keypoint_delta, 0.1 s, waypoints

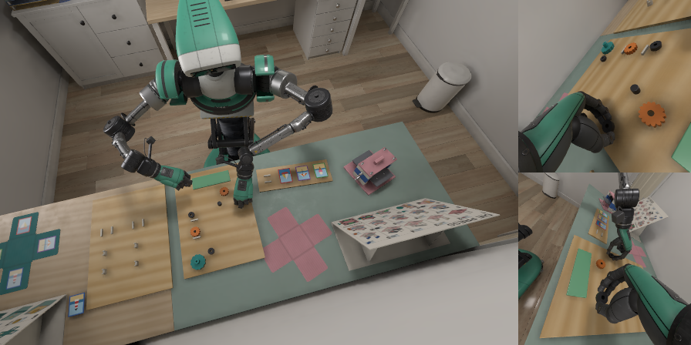R -348 916 402, 1 100 1, 99 -1 -12, 16, tips 15 32 124, 24 62 125, 6 64 125, -10 43 56, -22 42 51. L -111 997 355, 1 100 -1, 18 0 98, 21, tips 15 -27 125, 24 -63 125, 6 -62 125, -10 -40 66, -21 -39 59. Base. Camera 1021, -3 90 43, 100 4 0

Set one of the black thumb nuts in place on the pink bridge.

R501498502513501497486501501t502519494i497490497m500491496r500499500l500500500 L500498500497500481504500518t503473490i498511496m499512495r500500495l500500497 B500500500
